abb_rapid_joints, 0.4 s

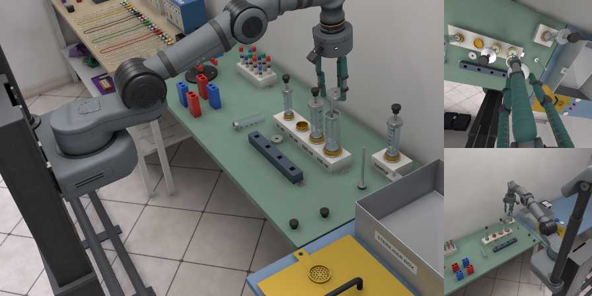R joints 13 -7 67 31 -26 94 -94, 745 -87 271, 7 3 -100, 86 -51 4, 52. Torso joints 902. Base. Camera -50 -1084 1069, 31 73 -60, 87 -48 -13
MoveAbsJ [13.0,-6.5,66.7,30.6,-26.2,94.3,-94.4], vmax, fine, tool0;
g_MoveTo 52.3;
Set_torso [902.3];
Set_base [0.0,0.0,0.0];

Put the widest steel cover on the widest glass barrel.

MoveAbsJ [13.1,-6.6,66.6,30.8,-26.3,94.2,-94.3], vmax, fine, tool0;
g_MoveTo 41.2;
Set_base [0.3,1.9,0.0];
